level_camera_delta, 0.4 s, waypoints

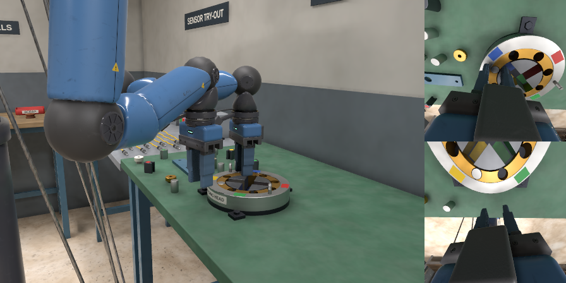R -25 253 731, 0 100 0, 62 0 -78, 34. L 83 273 868, 0 100 0, 33 0 -95, 29. Base. Camera 1188, 0 23 97, 100 0 0

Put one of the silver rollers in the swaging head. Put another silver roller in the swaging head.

R500500500 L500490505500504500500 B500500500
